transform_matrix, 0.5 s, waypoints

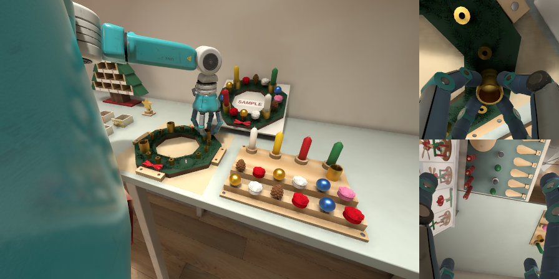R 521 -255 407, 0 0 -100, 0 100 0, 126, tips 0 -73 123, 72 0 123, 0 72 123, -72 0 123. L 403 515 37, -1 0 -100, 79 61 -1, 27, tips 0 21 122, 20 0 123, 0 -20 123, -20 0 123. Base. Head 57 31. Camera 126 75 314, 47 72 -51, 83 -55 0
right matrix: -1.000 0.000 -0.001 0.521 0.000 1.000 0.000 -0.255 0.001 0.000 -1.000 0.407; gripper: 0.126; thumb: 0.000 -0.073 0.123; index: 0.072 0.000 0.123; middle: 0.000 0.072 0.123; ring: -0.072 0.000 0.123
left matrix: -0.612 0.791 -0.009 0.403 0.791 0.612 -0.001 0.515 0.005 -0.007 -1.000 0.037; gripper: 0.027; thumb: 0.000 0.021 0.122; index: 0.020 0.000 0.123; middle: 0.000 -0.020 0.123; ring: -0.020 0.000 0.123
base: 0.000 0.000 0.000
head: 0.988 0.539

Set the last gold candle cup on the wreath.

right matrix: -1.000 0.000 0.000 0.520 0.000 1.000 0.000 -0.255 0.000 0.000 -1.000 0.407
left matrix: -0.546 0.837 -0.009 0.394 0.837 0.546 0.001 0.493 0.006 -0.007 -1.000 0.088; gripper: 0.035; thumb: 0.000 0.024 0.123; index: 0.024 0.000 0.123; middle: 0.000 -0.024 0.123; ring: -0.024 0.000 0.122
head: 0.987 0.540
